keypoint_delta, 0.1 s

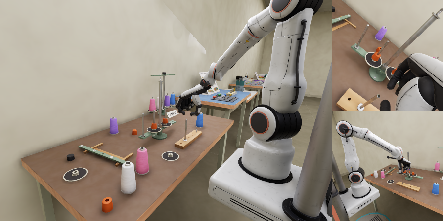R 135 285 933, 0 100 1, -86 -1 51, 15, tips 25 41 155, 25 92 156, 9 61 105, -14 57 94, -31 55 84. Base. Camera 458, 1 27 96, 100 -3 0

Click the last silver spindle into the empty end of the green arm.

R498507498504501497496501502t500500500i500501500m500500500l501501499 B500500500
